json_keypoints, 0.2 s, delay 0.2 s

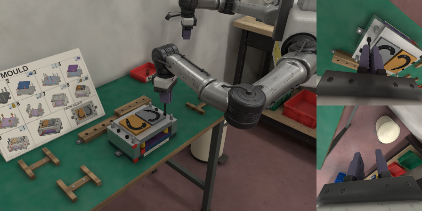R 522 -213 186, 0 1 -100, 27 -96 -1, 28. L 501 372 158, -3 0 -100, 20 98 -1, 6. Base. Camera 312 1279 754, 19 -80 -56, -97 -24 1
{"right": {"points": [522.3, -213.3, 306.4, 515.9, -189.5, 186.6, 529.0, -235.5, 186.3]}, "left": {"points": [504.8, 372.4, 278.1, 503.6, 385.1, 158.1, 498.5, 359.9, 158.2]}, "base": [0.0, 0.0, 0.000]}

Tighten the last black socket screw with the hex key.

{"right": {"points": [522.5, -213.3, 306.7, 516.0, -189.5, 186.8, 529.1, -235.5, 186.5]}, "left": {"points": [505.4, 373.0, 283.5, 498.2, 379.8, 163.5, 505.5, 361.2, 163.7]}, "base": [-0.1, 0.0, 0.000]}
